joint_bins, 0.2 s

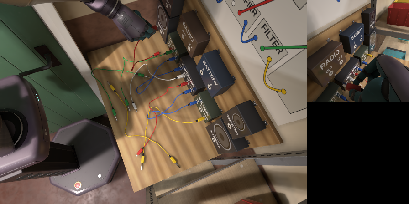R joints -12 34 29 102 99 -65 -1, 585 164 343, 63 13 -77, 19 -98 0, 2, tips 16 33 124, 16 56 126, 7 45 63, -10 43 56, -22 42 51. Torso joints 840. Base. Camera 404 -233 892, 15 27 -95, 92 -38 4

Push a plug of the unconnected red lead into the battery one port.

139 124 121 140 126 135 138 0 128 128 128 128 128 128 128 128 128 128 128 128 128 128 128 128 128 128 128
